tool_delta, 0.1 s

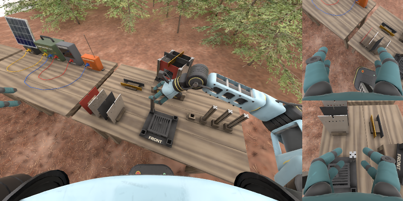R 24 394 331, -61 75 26, 38 -1 93, 47, tips 18 -32 131, 19 31 131, -19 29 131, -19 -29 131. L -438 214 149, -14 80 58, 95 -6 31, 112, tips 19 66 131, 19 -66 131, -19 -66 131, -19 66 131. Base. Camera 596, 0 80 60, 100 0 0

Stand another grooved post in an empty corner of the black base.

R501500498500500500501t500500500i500501500m500501500r500499500 L500500500
